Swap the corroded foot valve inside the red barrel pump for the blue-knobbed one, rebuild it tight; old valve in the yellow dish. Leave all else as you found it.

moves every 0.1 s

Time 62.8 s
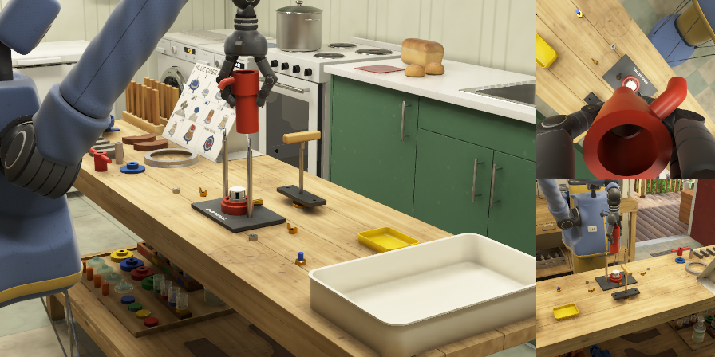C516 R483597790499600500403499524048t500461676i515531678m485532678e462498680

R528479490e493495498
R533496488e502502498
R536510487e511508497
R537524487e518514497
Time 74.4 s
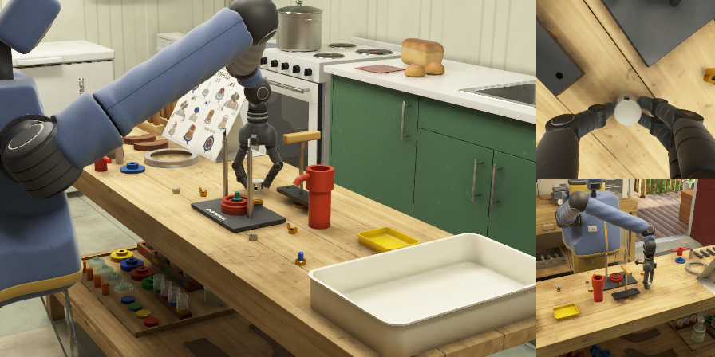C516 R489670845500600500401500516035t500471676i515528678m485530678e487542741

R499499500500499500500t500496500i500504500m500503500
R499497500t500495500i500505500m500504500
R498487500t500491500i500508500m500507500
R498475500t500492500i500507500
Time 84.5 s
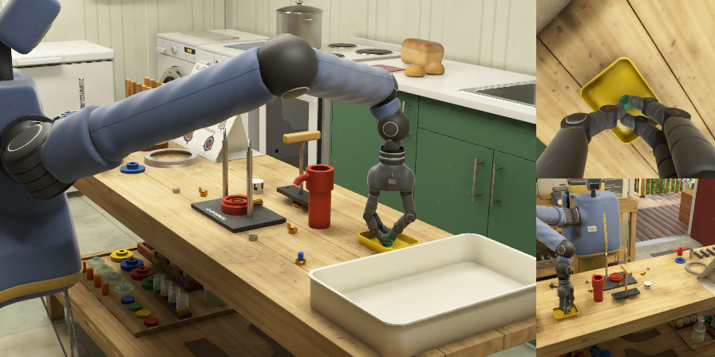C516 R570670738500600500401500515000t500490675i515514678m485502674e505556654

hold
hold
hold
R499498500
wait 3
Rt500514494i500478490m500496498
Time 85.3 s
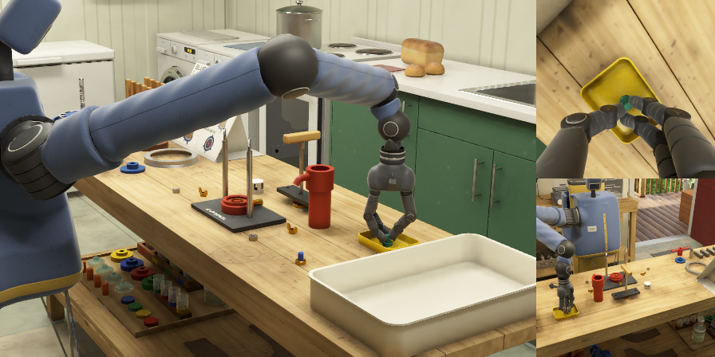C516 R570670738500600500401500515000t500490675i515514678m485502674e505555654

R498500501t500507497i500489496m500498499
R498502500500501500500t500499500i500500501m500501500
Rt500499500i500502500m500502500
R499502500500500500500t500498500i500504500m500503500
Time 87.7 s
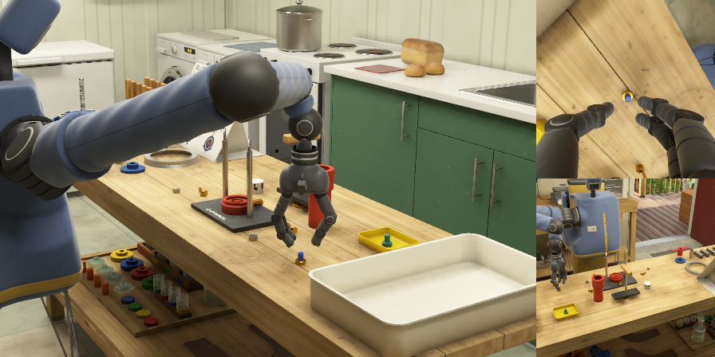C516 R518663711500600500401500516036t500470677i515529678m485528678e487557610

R497507499t500506500i500495500m500496500
R496516499500499500500
R497519499i500495500m500496500
R499517500t500501500i500499500m500499500
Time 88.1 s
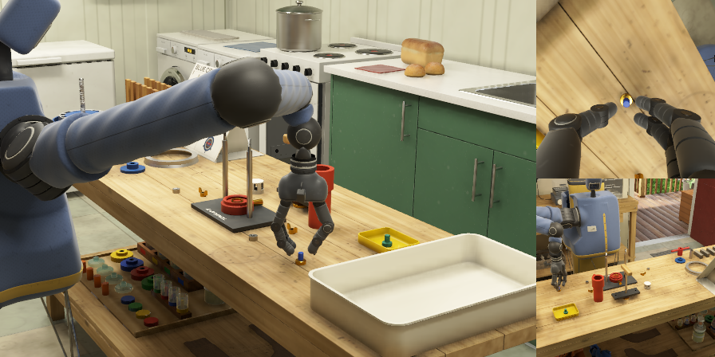C516 R517669711500600500401500515027t500475677i515525678m485524678e488560610

R499510500t500506498i500495499m500496499
Rt500502500i500498500m500498500
Rt500507498i500495499m500495499
Rt500499501i500500501m500499501
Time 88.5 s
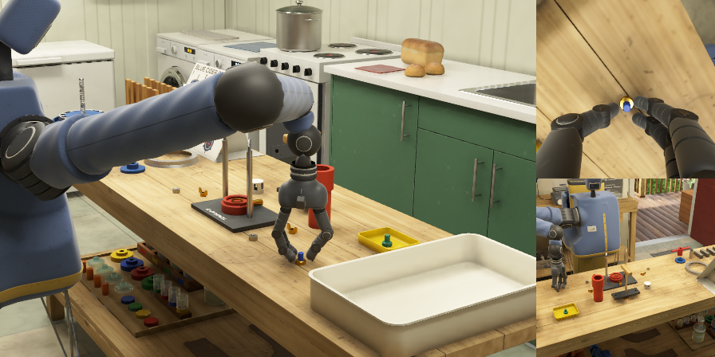C516 R517672710500600500401500515018t500480676i515521678m485521677e489562609

hold
hold
Rt500504500i500494500m500495500
Rt500505500
Rt500505500i500494500m500494500
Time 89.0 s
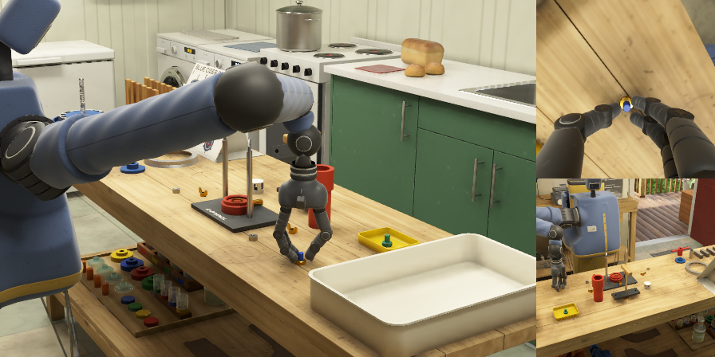C516 R517672710500600500401500515013t500482677i515517678m485517678e489562609

Rt500505500i500494500m500495500
Rt500505500i500494500m500495500
Rt500505500i500494500m500495500
Rt500499500i500498499m500495500
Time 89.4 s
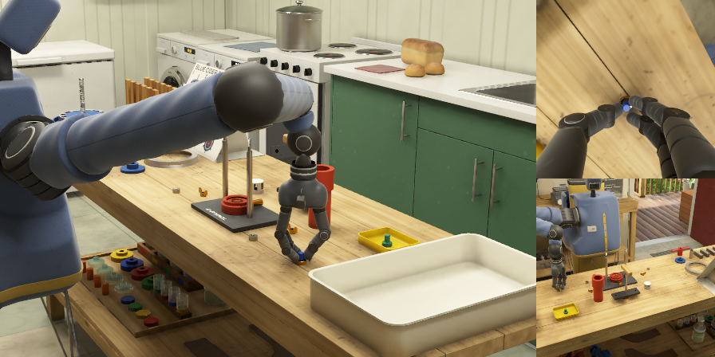C516 R517672710500600500401500515005t500485677i515514680m485512678e489561609

Rm500495500
Rt500506498i500493498m500497499
Rt500515494i500488496m500493496
Rt500522490i500482493m500488493
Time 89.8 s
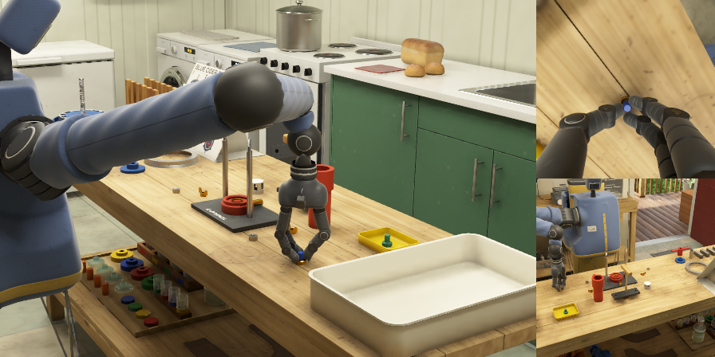C516 R517672710500600500401500515000t500488676i515515680m485506676e489561610

Rt500521490i500479491m500488494
R499495501t500518491i500477489
R499487501t500516492e496494498
R498476501t500514494i500478490m500496498
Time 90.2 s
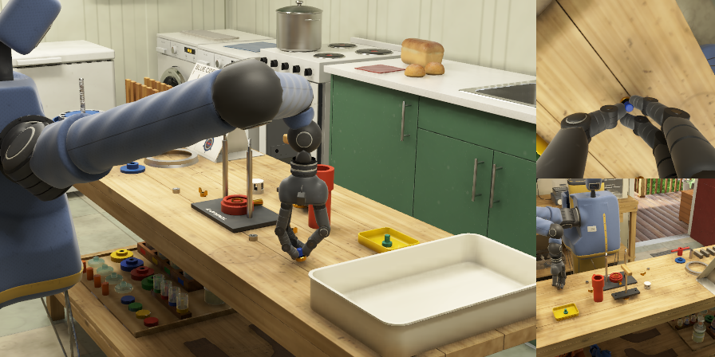C516 R517668711500600500401500515000t500490675i515515680m485501674e488560610

R496467503t500509496i500482492m500499500
R492466507t500506498i500484493m500502501
R486472513t500509497i500483493m500499500e497485507
R478481521t500511496i500481492m500497499e501485513
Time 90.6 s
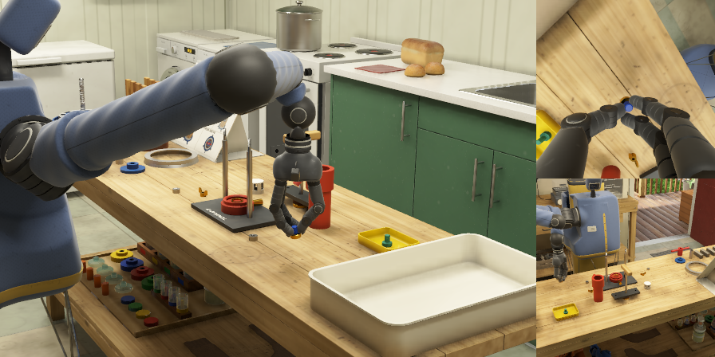C516 R513656714500600500401500515000t500489676i515515680m485503675e485554611

R469489530t500513494i500479491m500495498e505485519
R463496535t500515493i500478490m500494497e508487525
R460499537t500517491i500476488m500493496e510487529
R459500538e510488531
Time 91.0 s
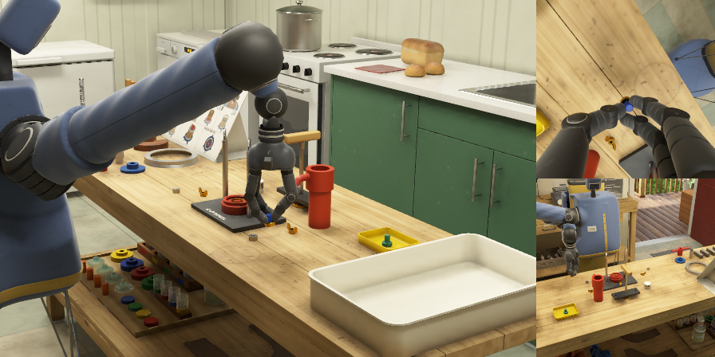C516 R497655729501600499401501515000t500490675i515515680m485501674e488546623

R460500538t500517492i500475489m500493497e510488534
R460501539i500474488e510488537
R460500540e510488540
R461499542e509489543
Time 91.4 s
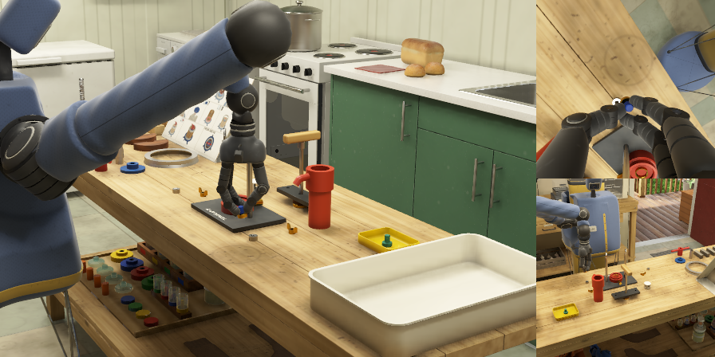C516 R480655746501600499401501515000t500490676i515515680m485501674e492539641

R463499542e508489545
R465499543e506490547
R466499544e505491549
R470500542e504494547
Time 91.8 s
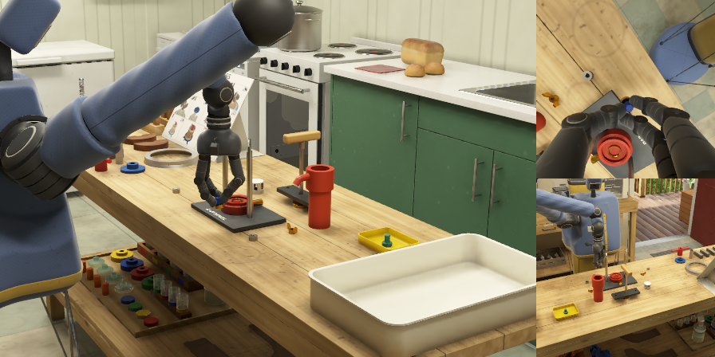C516 R465655764501600499401501515000t500490676i515515680m485501674e494532664

R477499537e502496540
R484499534e502499533
R490499532e502501530
R498498531e502502526
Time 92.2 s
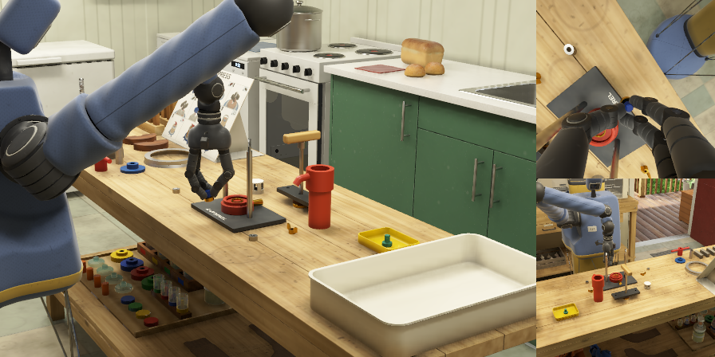C516 R459655778500600499401500515000t500490676i515515680m485501674e494530681

R507498530e502503522
R515498526e502504516
R521498522e503504511
R525498519e503505507
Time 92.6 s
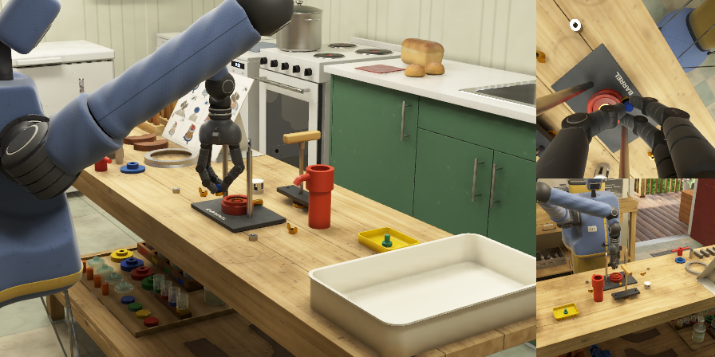C516 R467655789499600500401499515000t500490676i515515680m485501674e494531690

R526498517e503505506
R522501513e503506506
R516505509e504506506
R508506505t500516493i500473487
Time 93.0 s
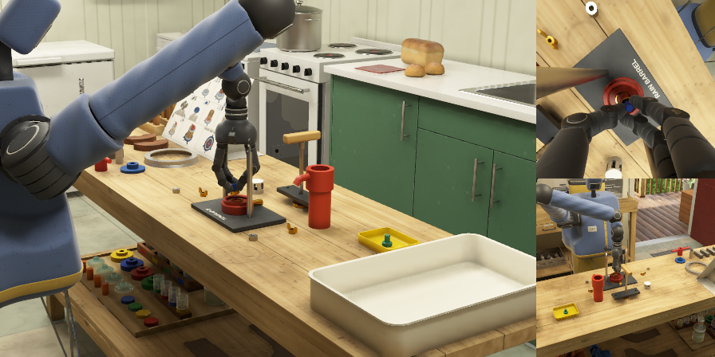C516 R476657794499600500401499515000t500490676i515515680m485501674e495533693

R502502502
hold
hold
hold
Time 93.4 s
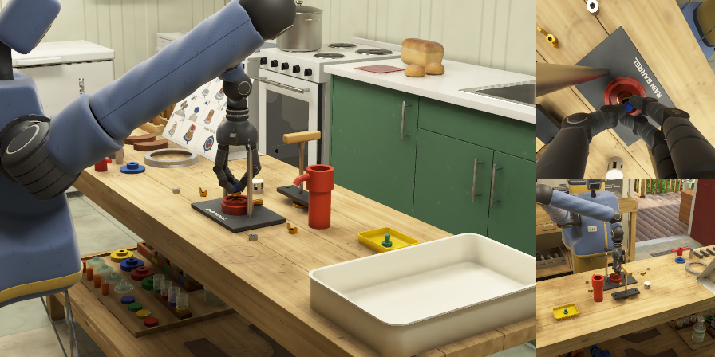C516 R476657795500600500401500515000t500490676i515515680m485501674e495533694

R500502500
R501505499
R501507499
R499506499
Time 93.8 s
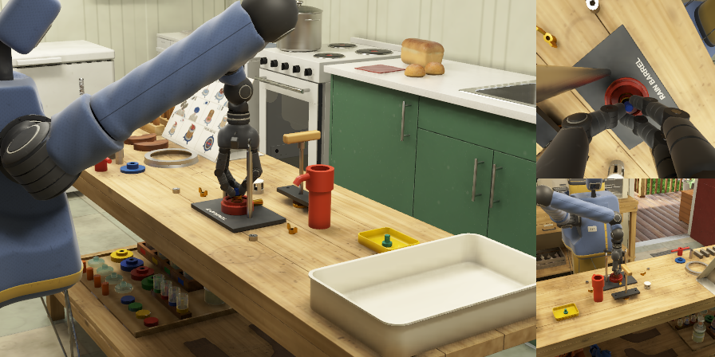C516 R477660794500600500401500515000t500490676i515515680m485501674e496535694

R498505500
R498504501
R499503501
hold
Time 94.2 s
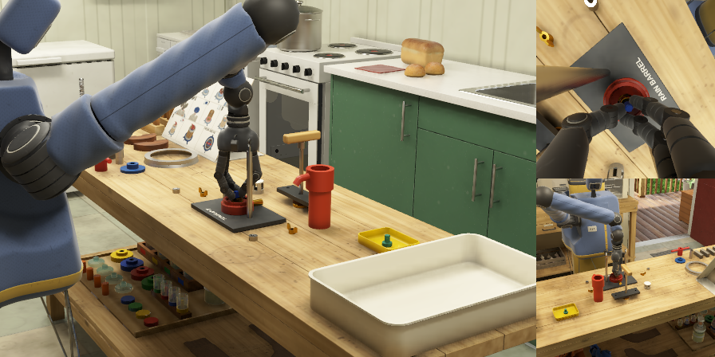C516 R477661794500600500401500515000t500490676i515515680m485501674e497536694

hold
R499499500
Rt500515493i500472486
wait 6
R499500500500501500500t500511496i500480491m500495498
R499501500t500502499i500494498m500499500
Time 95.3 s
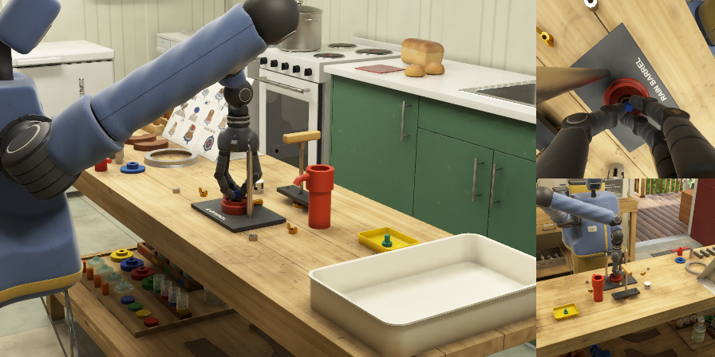C516 R477661794500600500401500515000t500490676i515515680m485501674e497536694

Rt500498500i500501500m500502500
Rt500497500i500503500m500503500
R498500501500499499500t500497500i500504500m500504500
R498497501t500496500i500505500m500506501
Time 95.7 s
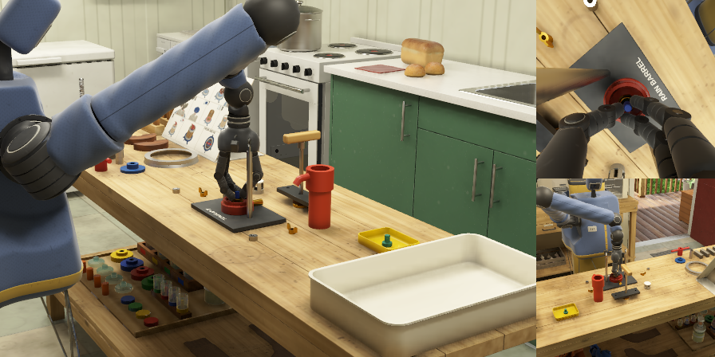C516 R477662794500600500401500515002t500486676i515517680m485503675e497536694

R498487501t500487500i500512499m500517502
R499473500t500480500i500517498m500526503
R499456500t500478500i500519498m500528502e487479488
R499443500i500513499m500521501e481472487
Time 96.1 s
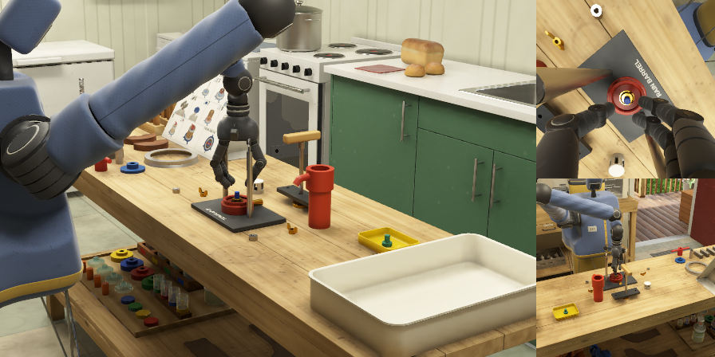C516 R477651794500600500401500515039t500468677i515532678m485526678e494530691

R498436501e478470487
R499435501i500502500e477471488
R499436502m500502500e476472491
R500439505e474472497
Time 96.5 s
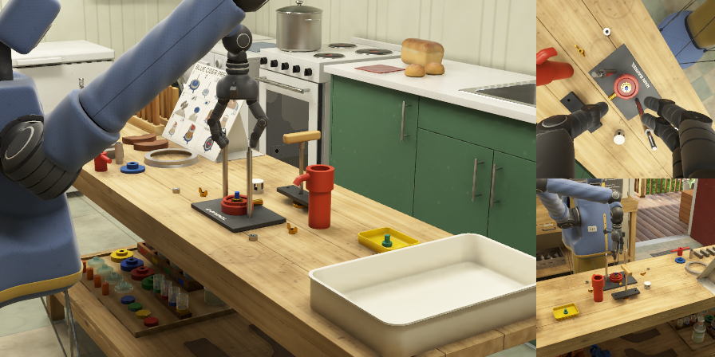C516 R477623794500600501401500515055t500460677i515539678m485538678e483517685

R502453515e470469510
R505469528e473474525
R509490542e487490541
R512510552e499506551
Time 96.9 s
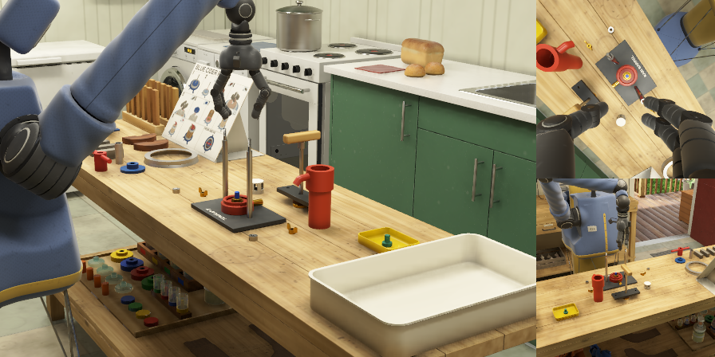C516 R479609805500600500401500514056t500460677i515539678m485538678e473507695

R513526554500501500500e507516554
R511536550e510523551
R510542546e513527547
R509547542e514531545
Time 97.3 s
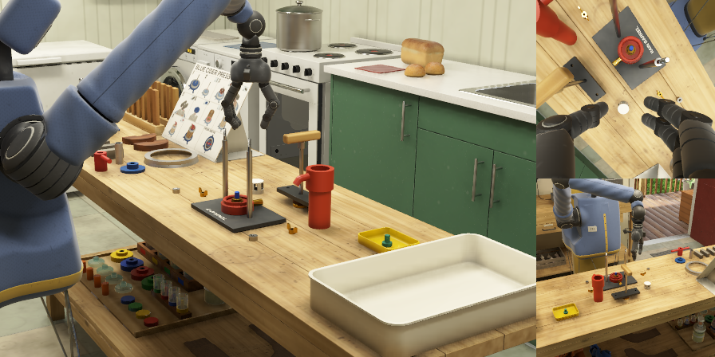C516 R485624827499600499401499515056t500460677i515539678m485538678e475515718

R508551538e515533541
R506555534e515536537
R505557526e516537531
R503556519
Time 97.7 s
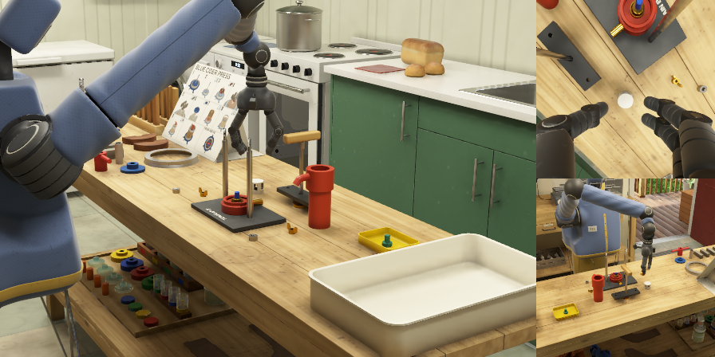C516 R488647842499600499401499515056t500460677i515539678m485538678e480529735

R502545511e519535515
R500532505e516528507
R499516501e509516502
R498505500e504507501
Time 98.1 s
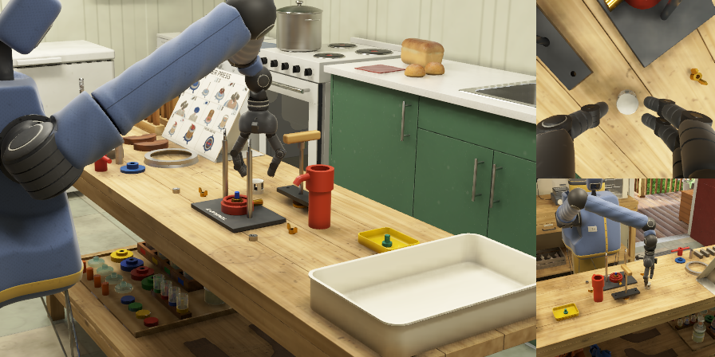C516 R489661845499600500401500515056t500460677i515539678m485538678e485539740

hold
hold
R499508500
R498515500
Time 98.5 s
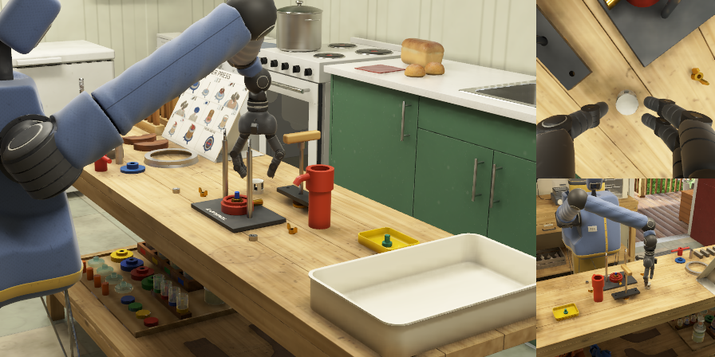C516 R488663845500600500401500515056t500460677i515539678m485538678e486540740

R498518500
R499515501
R499509500
hold
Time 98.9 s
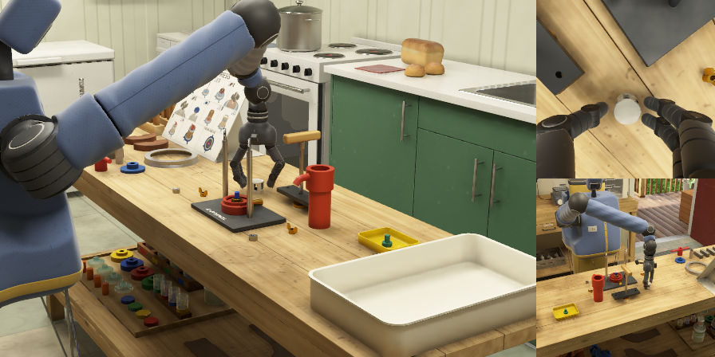C516 R488670845500600500401500516056t500460677i515539678m485538678e488544741

hold
hold
Rt500504500i500496500m500497500
Rt500505500i500495500m500496500
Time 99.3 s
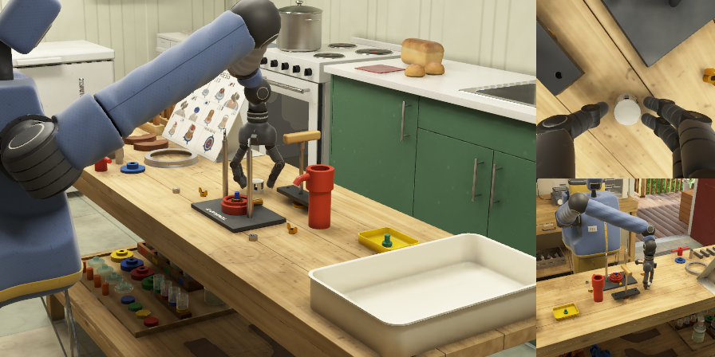C516 R488670845500600500401500515053t500462677i515537678m485537678e488544741

Rt500505500i500495500
Rt500505500i500495500m500496500
Rt500505500i500495500m500496500
Rt500505500i500495500m500496500
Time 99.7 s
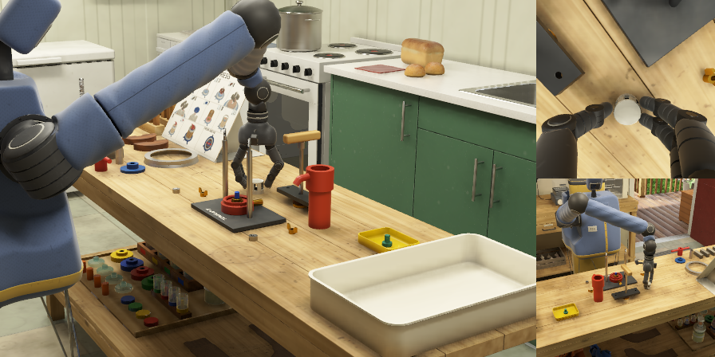C516 R488670845500600500401500515041t500468677i515531678m485532678e488544741

Rt500505500i500495500m500496500
Rt500505500i500495500m500496500
Rt500505500i500495500m500496500
Rt500499500i500499500m500501500
Rt500503499i500498499m500499500
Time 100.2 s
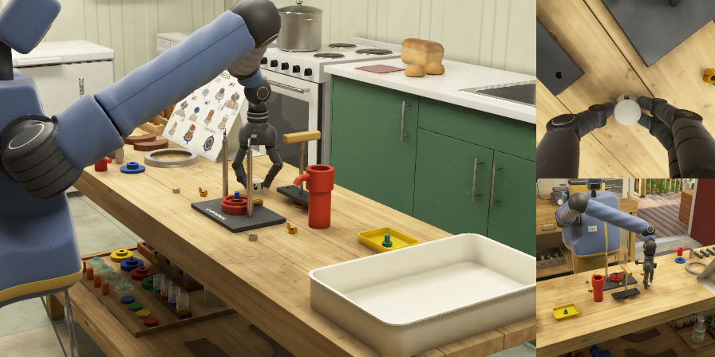C516 R488669845500600500401500516035t500471677i515528678m485530678e488544741

Rt500506498i500496499m500496499
R499497501t500507498
R499488501
R498475500
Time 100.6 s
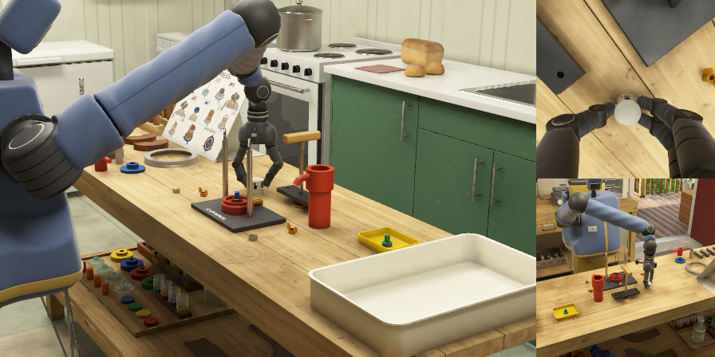C516 R489668845500600500401500515034t500472676i515527678m485530678e488543741

R497459497i500496499e489478493
R497446494e485470489
R496439489e485468484
R495439484i500495499e486469479
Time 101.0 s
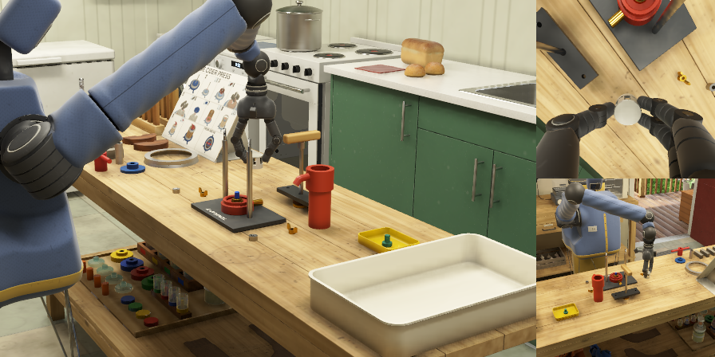C516 R488647842500600500401500516034t500472676i515527678m485530678e482531734

R494442478e486469475
R492445472
R490449465
R489454458
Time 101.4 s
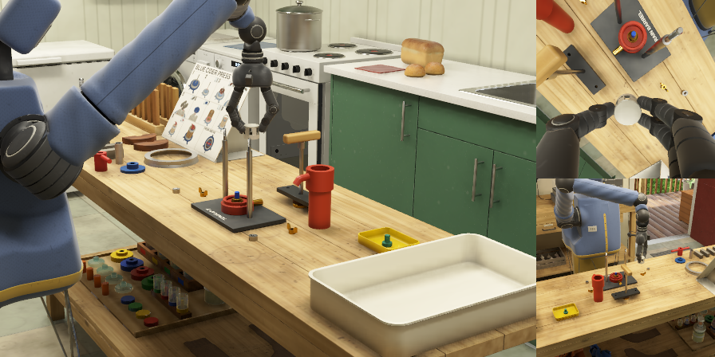C516 R485623830500600501401500515034t500472676i515527678m485530678e477517719

R488463451e493479453
R486472447e492480449
R485485444e488479447
R486498445e493487449
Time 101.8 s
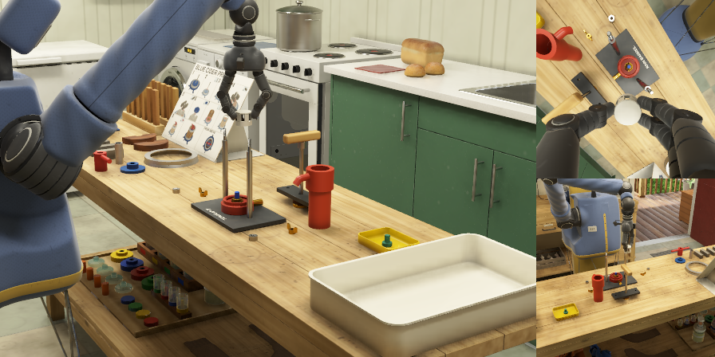C516 R480611807501600501401500515034t500472676i515527678m485530678e473508696

R489516456e505502461
R492531471e521519477
R496546485e529529494
R498555495e529530505
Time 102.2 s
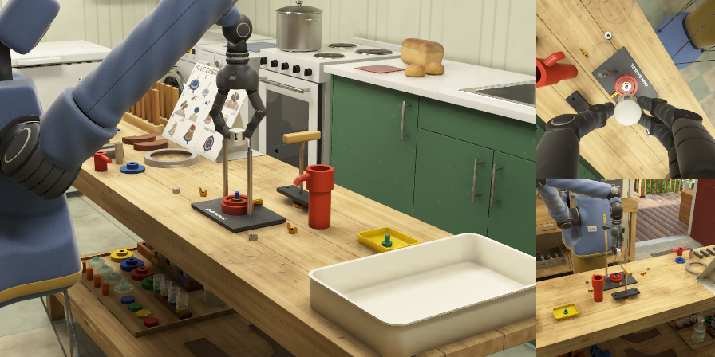C516 R477623793500600501401500515034t500472676i515527678m485530678e480513684

R498558499e526529511
R498554500500499500500e523527512
R498542500
R498528500
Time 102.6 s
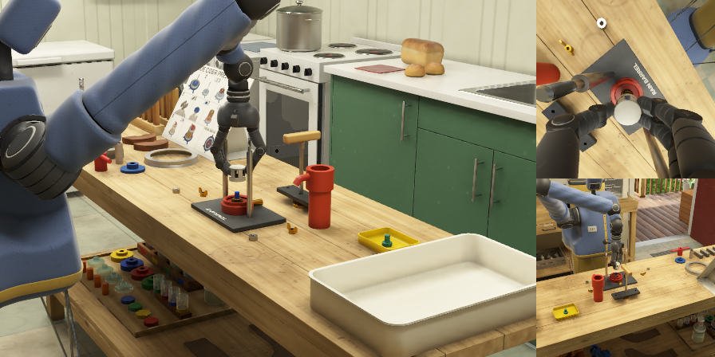C516 R477646793500600500401500515034t500472676i515527678m485530678e489524690

R499513500
R499503500
hold
hold
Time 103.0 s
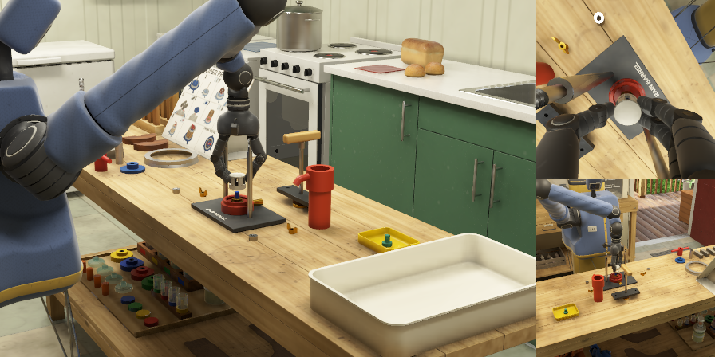C516 R477650793500600500401500515034t500472676i515527678m485530678e491526690

R499507500
R499514500
R499517500
R499515500e505508505
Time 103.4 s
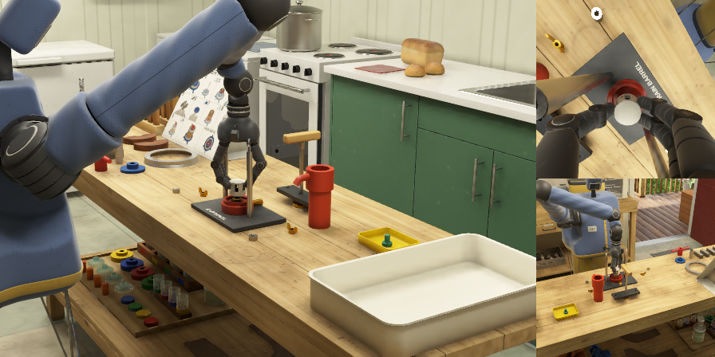C516 R477655793500600500401500515034t500472676i515527678m485530678e493529691

R499512500
R498508501
R499504500
hold
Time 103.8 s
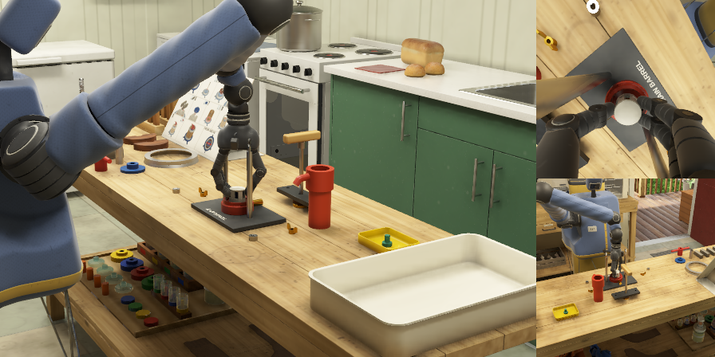C516 R477660793500600500401500515034t500472676i515527678m485529678e494531693

hold
hold
R499499501500501499500t500503499i500498499m500498499
Rt500499500i500499500m500499500
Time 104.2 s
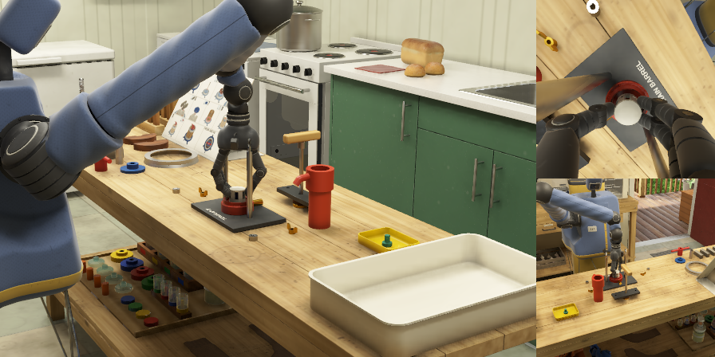C516 R477660793500600500401500515034t500472676i515527678m485530678e494531693

Rt500498500i500501500m500502500
Rt500497500i500503500m500503500
R499499501500499500500t500496500i500504500m500504500
R499497500t500492500i500509500m500508500
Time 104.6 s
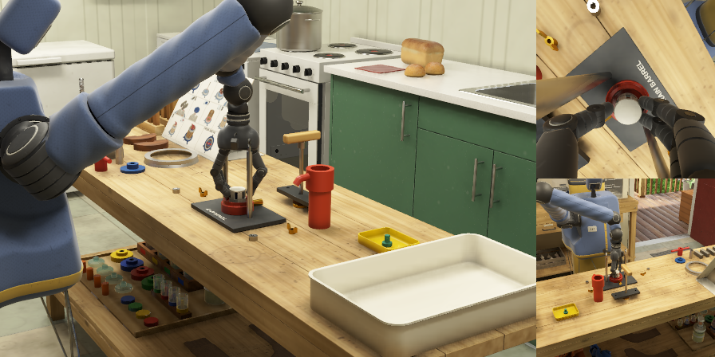C516 R477660793500600500401500515041t500468676i515531678m485533678e494531693

R499487500t500484500i500516500m500515500
R499475500t500479500i500521500m500520500
R499460500500501500500m500514500e487481489
R500448500m500508500e482475487
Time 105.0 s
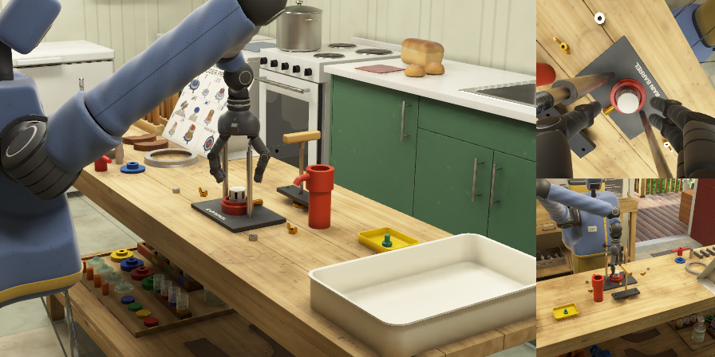C516 R478647792500600501401500515080t500448677i515551678m485551678e490526690

R504441499500501500500e480475485
R508441497499502500500e480477485
R515443495499502500500e480478485
R522448493500502500500e482481486
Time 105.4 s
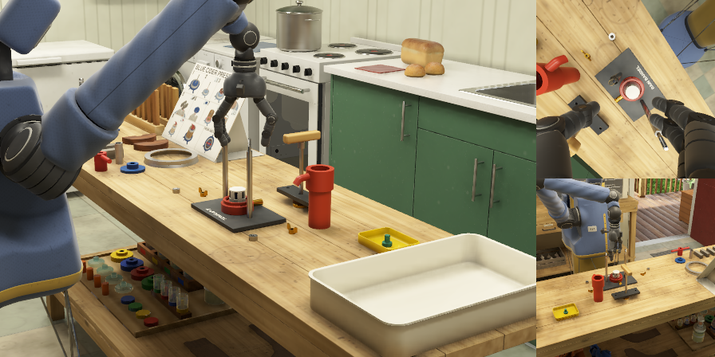C516 R483622791500600501402500518084t500446677i515552678m485552678e481515682

R531459489500502500500
R538472486499502500500
R546489483499502500500
R551504482499502499500e506507493
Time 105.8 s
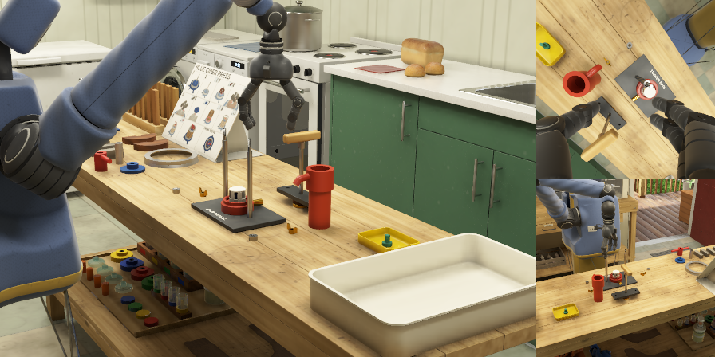C516 R501613784499600501402499520084t500446677i515552678m485552678e478512676

R551517481499502499500e511512494
R549525482500502499500e515516495
R545531483500502498500
R540532485
